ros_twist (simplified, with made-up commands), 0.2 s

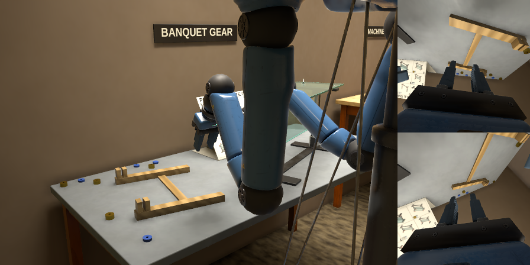R 520 12 218, 52 50 -69, -39 86 33, 30. L 441 182 210, 51 -2 -86, -2 100 -3, 36. Base. Camera -526 664 532, 87 -42 -25, -44 -90 -2

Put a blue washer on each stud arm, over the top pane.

right_twist: {linear: {x: 0.000, y: 0.000, z: 0.000}, angular: {x: 0.00, y: 0.00, z: 0.00}}
right_gripper: {position: 0.030}
left_twist: {linear: {x: 0.000, y: 0.000, z: 0.000}, angular: {x: 0.00, y: 0.00, z: 0.00}}
left_gripper: {position: 0.036}
cmd_vel: {linear: {x: 0.039, y: -0.019}, angular: {z: 0.24}}
